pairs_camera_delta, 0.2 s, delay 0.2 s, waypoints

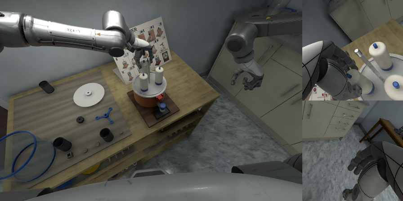R 419 -76 609, 0 57 82, 91 34 -24, 42, tips 14 22 134, 26 79 135, 7 80 135, -11 44 71. L -35 -181 646, -1 58 81, -77 52 -38, 32, tips 15 -26 134, 26 -75 135, 7 -75 135, -11 -45 62. Base. Head -6 56. Camera 666, 0 -56 -83

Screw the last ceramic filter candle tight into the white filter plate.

R: position x=+0 y=+0 z=+0 rotation rx=+0.0 ry=+0.1 rz=-0.5 grip=+1 thumb thumb_x=+0 thumb_y=+0 thumb_z=+0 middle middle_x=+0 middle_y=+0 middle_z=+0 ring ring_x=+0 ring_y=-1 ring_z=-1 | L: position x=+1 y=-2 z=+0 rotation rx=+0.0 ry=+20.7 rz=+29.0 grip=-15 thumb thumb_x=+1 thumb_y=-16 thumb_z=-4 index index_x=-1 index_y=+8 index_z=-2 middle middle_x=-1 middle_y=+7 middle_z=-2 ring ring_x=+0 ring_y=-2 ring_z=-1 | base forward=+0 left=+0 turn_left=+0.0 | head pan=+0.0 tilt=-0.1
